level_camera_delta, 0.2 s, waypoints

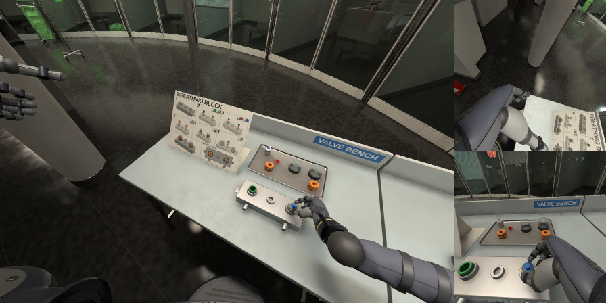R 247 576 267, -46 77 43, 68 0 73, 12, tips 15 28 124, 15 66 125, 6 43 70, -10 41 62, -21 39 58. L -364 152 311, 35 65 67, 90 -43 -6, 96, tips 15 12 123, 21 -106 124, 4 -106 125, -13 -107 122, -28 -104 102. Base. Camera 661, 0 73 68, 100 0 0

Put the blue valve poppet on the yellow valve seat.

R500499500500500500502t500499500i499500501m500500502r500500502l500500502 L500500500 B500500500
